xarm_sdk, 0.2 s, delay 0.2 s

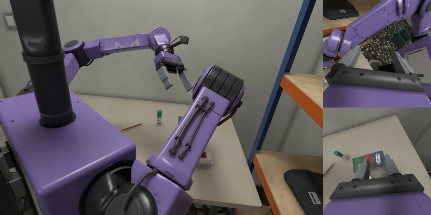R 680 62 965, 63 44 -64, 57 -82 0, 45. L 447 22 1185, -24 -80 -55, -95 6 32, 94. Base. Camera -56 -405 1468, 62 62 -49, 73 -68 6
right.set_servo_cartesian([680.4, 61.7, 965.1, -179.8, -50.2, 34.8])
right.set_gripper_position(404)
left.set_servo_cartesian([447.0, 22.1, 1185.2, 150.3, -50.3, -70.1])
left.set_gripper_position(850)
base.move(0.0, 0.0, 0.0)

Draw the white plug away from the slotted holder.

right.set_servo_cartesian([700.5, 74.4, 944.7, -180.0, -50.5, 35.0])
left.set_servo_cartesian([446.8, 21.5, 1185.3, 150.3, -50.4, -70.2])
base.move(0.1, 0.0, 0.0)
